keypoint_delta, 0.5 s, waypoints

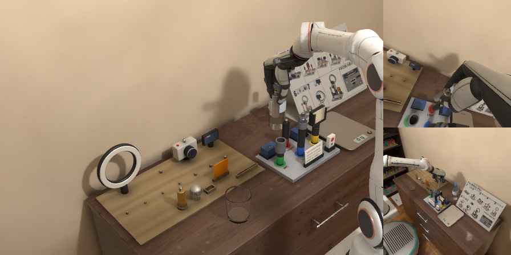R 232 823 1395, -1 100 0, -44 -1 90, 8, tips 22 47 176, 22 88 178, 9 64 89, -15 61 79, -31 59 72. Base. Camera 1862, -4 55 83, 100 7 0

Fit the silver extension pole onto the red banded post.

R540519517499500506507500492t502520493i503481494m500500500r500500500l501500500 B500500500
